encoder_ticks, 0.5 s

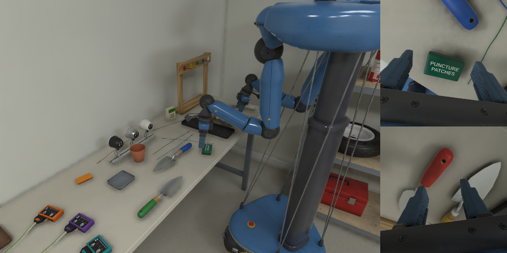R joints -28 7 106 -2 -96 -36, 482 -12 79, 26 10 -96, -86 47 -19, 52. L joints 43 -14 129 0 -109 -166, 281 402 77, 8 7 -99, 84 -55 3, 94. Torso joints 697. Base. Camera -664 994 779, 76 -42 -49, -49 -87 -1
1731,2127,3251,2025,951,1644,52,2536,1887,3514,2048,810,160,94,697,0,0,2048

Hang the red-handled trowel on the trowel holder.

1749,2098,3262,2017,1009,2051,52,2536,1887,3514,2048,810,160,94,697,0,0,2048
